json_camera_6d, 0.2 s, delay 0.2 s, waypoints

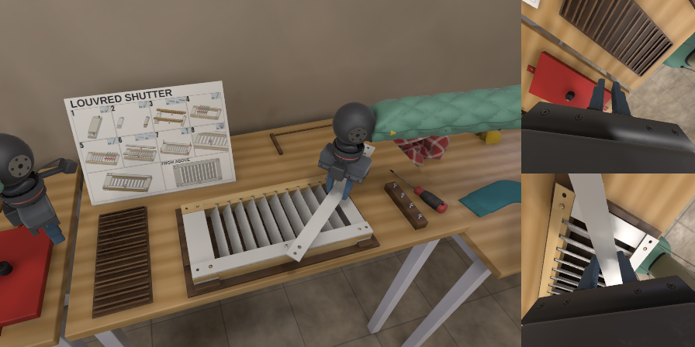R 196 44 841, 0 72 69, 83 39 -40, 33. L -426 126 689, 0 71 70, 63 54 -55, 14. Base. Camera 736, 1 -72 -70
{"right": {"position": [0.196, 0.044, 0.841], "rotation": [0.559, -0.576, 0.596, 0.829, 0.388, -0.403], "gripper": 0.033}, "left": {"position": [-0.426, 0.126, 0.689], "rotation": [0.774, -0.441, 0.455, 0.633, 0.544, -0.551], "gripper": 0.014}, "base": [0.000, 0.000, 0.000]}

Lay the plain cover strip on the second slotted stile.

{"right": {"position": [0.157, 0.036, 0.851], "rotation": [0.082, -0.697, 0.712, 0.997, 0.057, -0.059], "gripper": 0.023}, "left": {"position": [-0.426, 0.126, 0.688], "rotation": [0.774, -0.441, 0.454, 0.633, 0.545, -0.550], "gripper": 0.014}, "base": [0.000, 0.001, 0.001]}
